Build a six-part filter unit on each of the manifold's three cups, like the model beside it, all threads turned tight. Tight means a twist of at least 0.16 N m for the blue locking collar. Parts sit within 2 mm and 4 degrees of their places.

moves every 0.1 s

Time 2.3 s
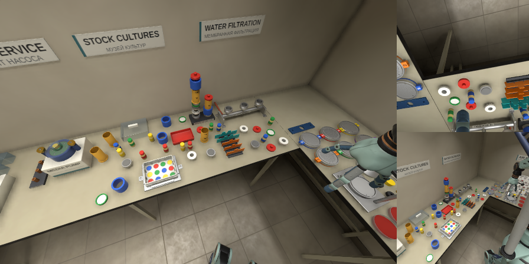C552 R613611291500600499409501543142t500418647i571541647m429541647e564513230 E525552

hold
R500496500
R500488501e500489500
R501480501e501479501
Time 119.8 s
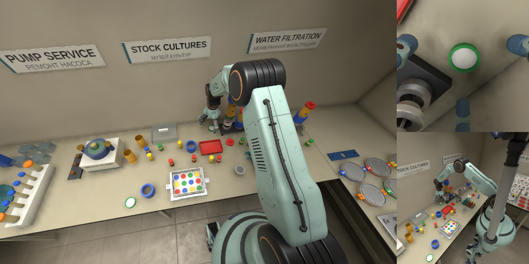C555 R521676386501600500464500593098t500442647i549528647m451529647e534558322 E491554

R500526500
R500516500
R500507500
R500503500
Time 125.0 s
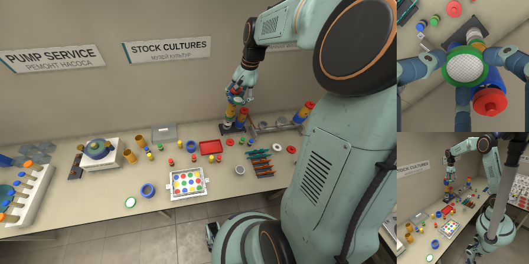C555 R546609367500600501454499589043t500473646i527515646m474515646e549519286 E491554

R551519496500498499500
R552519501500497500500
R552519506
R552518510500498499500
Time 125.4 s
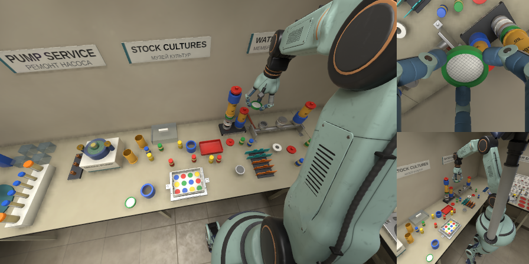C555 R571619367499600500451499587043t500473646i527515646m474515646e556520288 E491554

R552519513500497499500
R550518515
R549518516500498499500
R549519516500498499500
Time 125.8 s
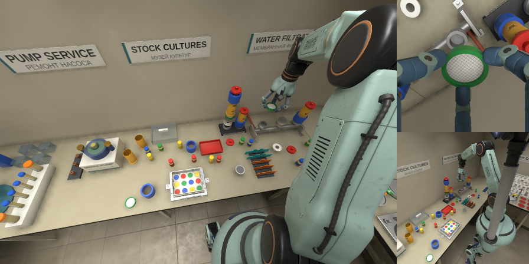C555 R593626374499600499447500585043t500473646i527515646m474515646e566528298 E491554

R549521517501498499500
R548522517
R546524516501499499500
R542526514500499499500
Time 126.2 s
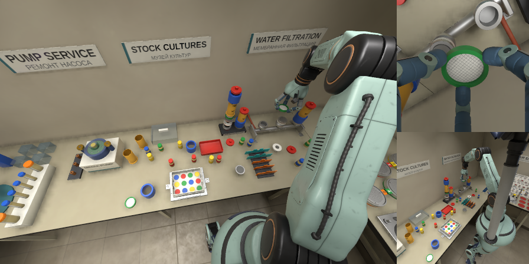C555 R611635380499600500446500584043t500473646i527516646m474515646e577540307 E491554

R538527513500499499500
R527526510
R518523507
R509517504
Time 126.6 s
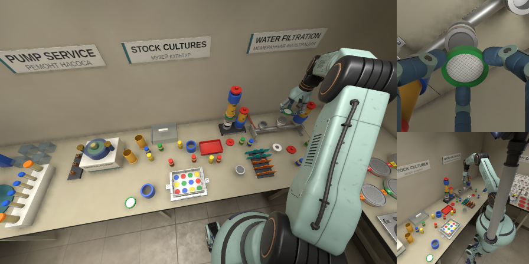C555 R624647384500600499445500584043t500473646i527516646m474515646e585552313 E491554

R503511501
R501505500
hold
hold
hold
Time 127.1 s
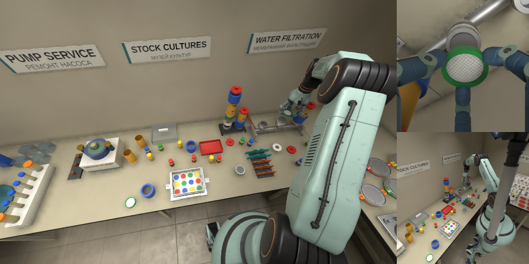C555 R625649384500600500445500584043t500473646i527516646m474515646e586554314 E491554

R499506499
R500513498i479490491m521489491
R500519498
R500521499
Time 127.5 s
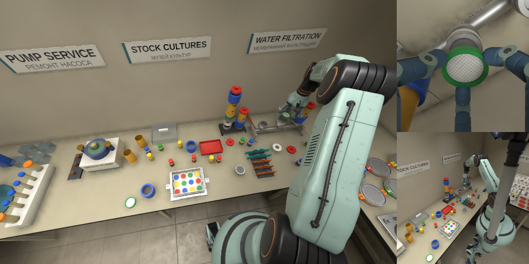C555 R625654384500600500445500584043t500473646i527516646m474515646e587555315 E491554

R500518500
R500513500
R500508500
R500506500
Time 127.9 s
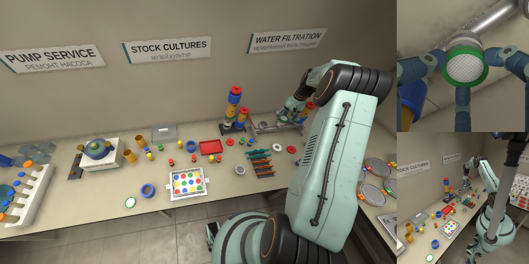C555 R625660384500600500445500584043t500473646i527516646m474515646e587558316 E491554

R500504500
R500503500
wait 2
Rt500508497i489494496m511494496
R500500500t500499500i499500500m501500500
Rt500498500i502501500m498501500
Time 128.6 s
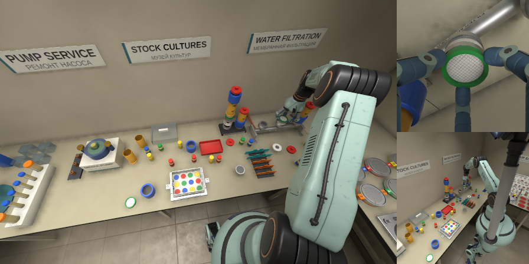C555 R625661384500600500445500584046t500472646i528517646m472516646e587559317 E491554

Rt500496500i503502500m497502500
Rt500493500i505503500m496503500
R500499500t500493500i505502500m495503500
R500493500i502500500m498501500
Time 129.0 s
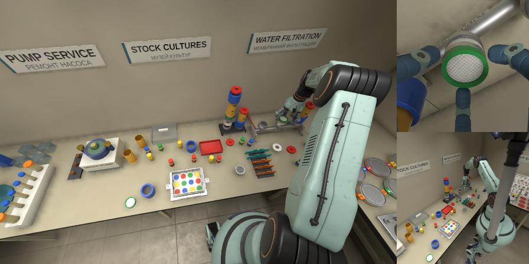C555 R625661384500600500445500584058t500465646i532519646m468519646e587558316 E491554

R498486499
R489479495500499500500
R478477490500498500500
R463481483500497500500t500504499i495497499m505497499
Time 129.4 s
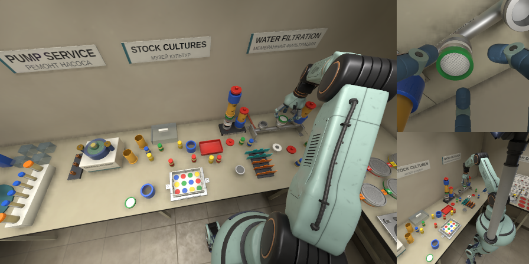C555 R620653382500600500444500583058t500463646i532518646m468519646e584551313 E491554

R451489477500496500500t500502500i498499500m502499500
R446495475500495500500t500505499i493496498m507496498
R444499475499493501500t500499501i500501501m500500501
R444502476499492501500t500505499i493496498m507496498
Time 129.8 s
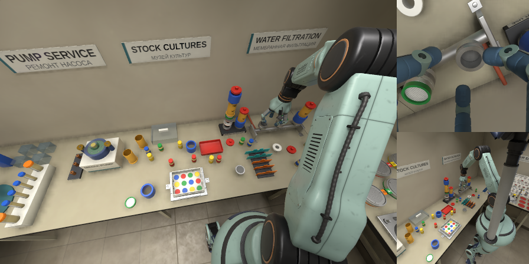C555 R594651370500600500436500577049t500467646i528516646m472516646e572537306 E491554

R444503478499492501500t500498501i503502501m497501501
R443503480500492500500
R442503482500491500500t500497501
R442503484499490501500i502501501
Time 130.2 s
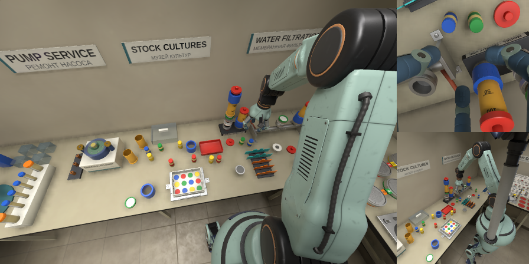C555 R570652362501600501427500568052t500466647i530517646m471517646e560529301 E491554

R442503485499490501500
R441503486500490501500
R441503486500489501500
R441503488500488501500
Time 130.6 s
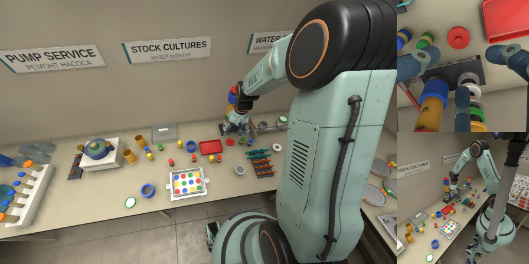C555 R547653357500600501418500557053t500466647i530517647m470517646e549527298 E491554

R441503488499488500500
R441504489499489500500
R441504489500489501500
R440503489500488501500
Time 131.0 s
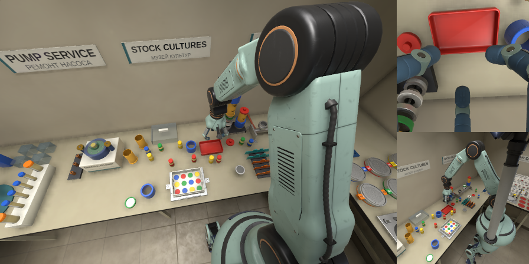C555 R518655351501600500408501540053t500466647i530517647m470517646e537527297 E491554

R441503490500489501500
R442503490500489501500
R441503491500489501500
R440503491500489501500
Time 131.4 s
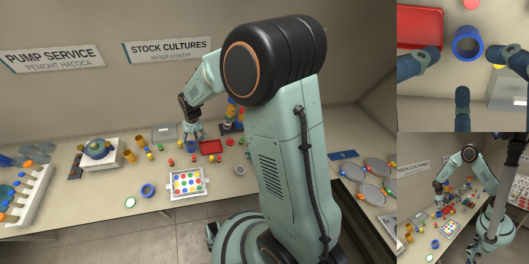C555 R492656347501600501403501524053t500466647i530517647m470517646e525530296 E491554

R441504491499489501500
R442504490499489501500
R442504491500490501500
R441504491500491501500
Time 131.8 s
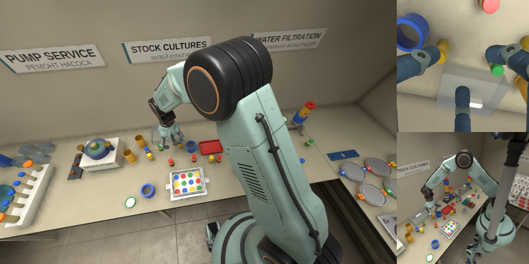C555 R470658344501600500401501510053t500466647i530517647m470517646e511537296 E491554

R441504491500491501500
R441505491500492501500
R440505491500492501500
R441506491500493501500
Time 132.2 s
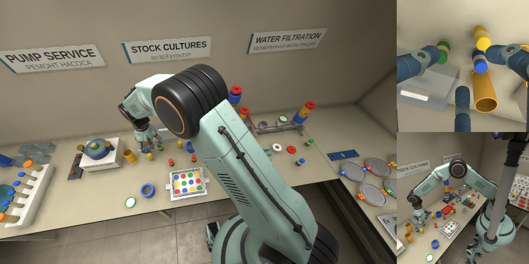C555 R444659340500600500400500498053t500466647i530517647m470517646e497547295 E491554

R441506491500494501500
R447507492500495501500
R453507493500496501500
R462508494
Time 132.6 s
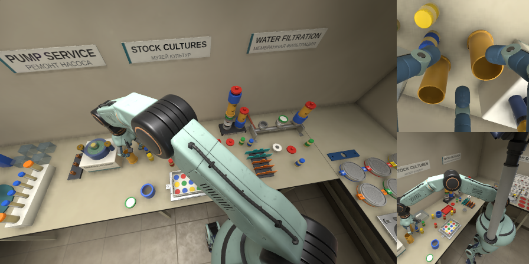C555 R418663337500600500401500490053t500466647i530517647m470517646e484562293 E491554

R470508495501499500500
R481507497
R490506499500500501500
R496503500
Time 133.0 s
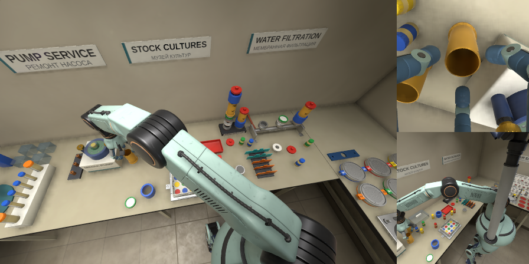C555 R411665336500600500401500489053t500466647i530517647m470517646e479572292 E491554

hold
hold
hold
R499508502
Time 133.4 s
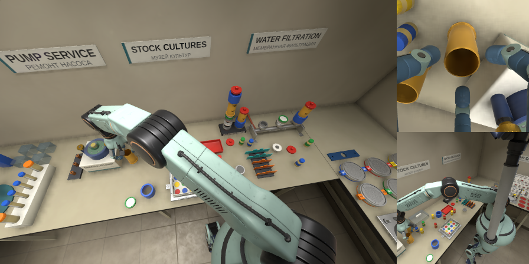C555 R411666336500600500401500489053t500466647i530517647m470517646e479572292 E491554

R499516504
R499524503
R500527501
R500527500
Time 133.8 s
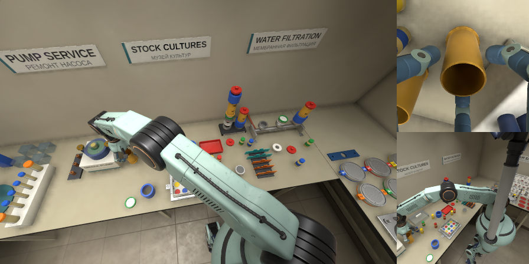C555 R410676337500600500401500489053t500466647i530517647m470517646e477579293 E491554

R500525500
R500521500
R500515501t500506500i495497500m505498500
R500510500t500501500i498499500m501500500
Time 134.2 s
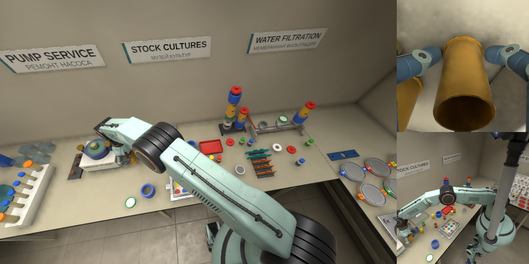C555 R410684337500600500401500489049t500468647i528516647m472516646e476585294 E491554

R500506500t500505499i493496498m506497499
Rt500505500i495497500m504498500
Rt500505500
Rt500501501i500500501m503498501
Rt500502499i497498499m503498499
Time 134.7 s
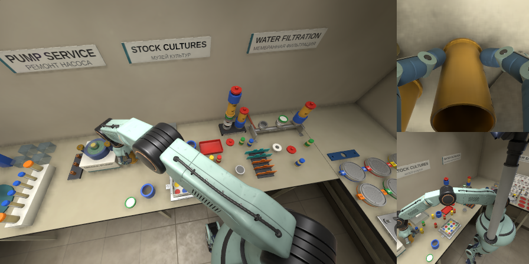C555 R410685337500600500401500489042t500471647i524514647m475515647e476586294 E491554

Rt500505498i493495497m507496497
Rt500507497i490494496m508495496
R500499500i492495497
R500492500i491495496m508495497
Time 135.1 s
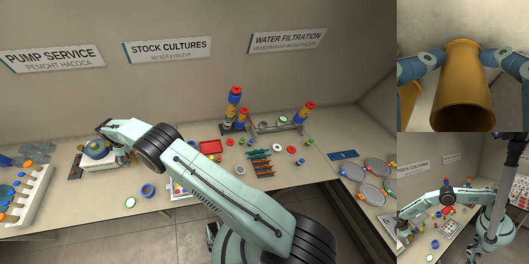C555 R410685337500600500401500489039t500472646i524513646m476514646e476586294 E491554

R502484500t500508498i490494496m509495497
R507474501
R515466503500501500500t500508497
R528463505500503500500
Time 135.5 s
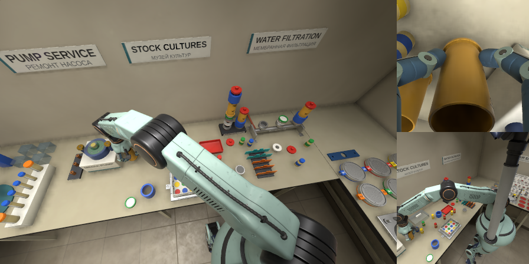C555 R414675337500600500401500490039t500472646i523513646m476514646e479575294 E491554

R539466506500504499500
R546471507500505499500
R550476507500506500500
R553479508499507500500
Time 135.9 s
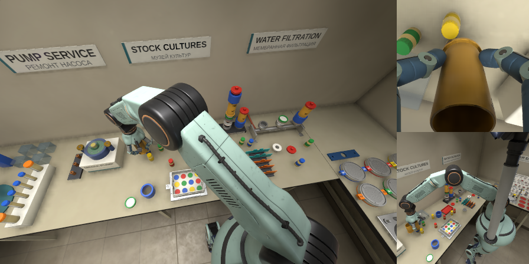C555 R430663339500600501400500496039t500472646i523514646m476514646e491554294 E491554

R553481509499507499500
R553484509500507499500
R553487508500507499500
R554488508500508499500
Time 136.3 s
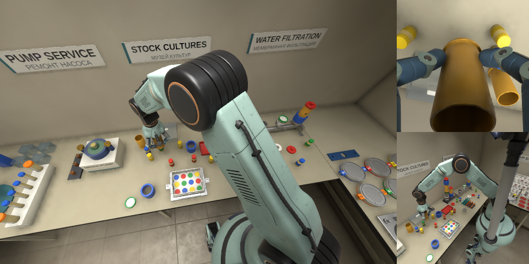C555 R456655343499600500400499508039t500472646i523514646m476514646e506540295 E491554

R554489509500509499500
R555489509499509499500
R554490508499509499500
R554491509500510499500
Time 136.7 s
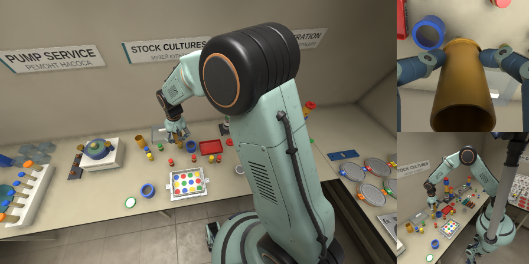C555 R480650346500600500402500521039t500472646i523514646m476514646e519531294 E491554

R554492509500510499500
R555493509500510499500
R555493509500510500500
R554492509500510500500
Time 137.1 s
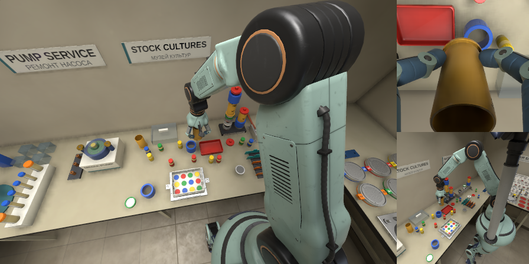C555 R504647350499600500407499536039t500472646i523514646m476514646e531526293 E491554

R555492509500510499500
R555492510500510499500
R555493510500510499500
R554493511500510499500
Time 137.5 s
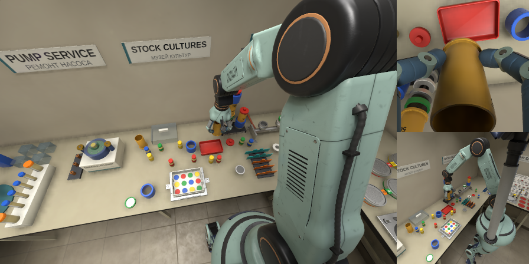C555 R528644354499600500413499550039t500472646i523514646m476514646e542523291 E491554

R554493511500510499500
R555492511500510499500
R555492512500509499500
R554493512500509499500
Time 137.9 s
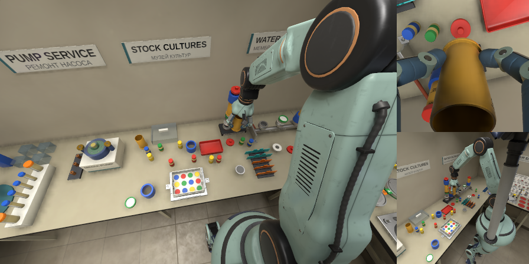C555 R552641359499600500421500562039t500472646i523514646m476514646e551523292 E491554

R553493513500509499500
R554493514500509499500
R554493515500508499500
R554493516500508500500
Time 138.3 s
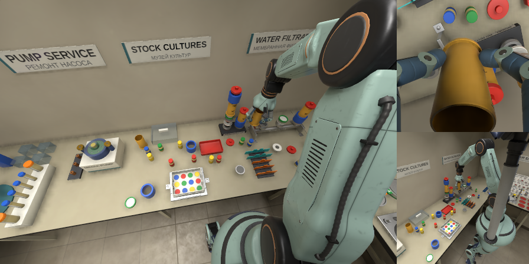C555 R575637364500600500430500572039t500472646i523514646m476514646e560525295 E491554

R552493517500508500500
R551493519500507499500
R551493521501506499500
R551495523501506499500
